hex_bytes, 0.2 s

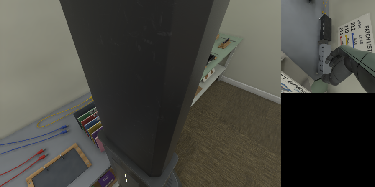R 198 437 1069, 28 86 42, -95 31 -1, 40, tips 19 27 149, 31 86 150, 8 86 150, -14 48 80. Base. Camera 1552, 0 67 74, 100 0 0

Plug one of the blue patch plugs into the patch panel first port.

800800800800800800A0A8027C18067EF84E80A8007CC7E7800800800800800800
